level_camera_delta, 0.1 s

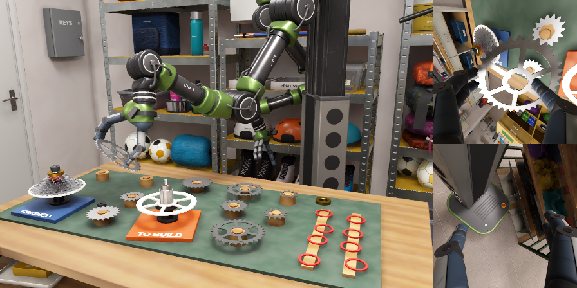R 218 508 1703, 8 82 -56, -58 -42 -70, 126, tips 0 -75 146, 12 74 147, -12 74 147. L -280 258 1001, -63 78 -5, 74 58 -36, 89, tips 0 54 146, 12 -52 146, -12 -52 146. Base. Camera 1352, 0 24 97, 100 2 0

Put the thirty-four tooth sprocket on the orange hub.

R500500500500500500500i500500500m500500500 L533508484487530480485t500493501i500505500m500505500 B500500500
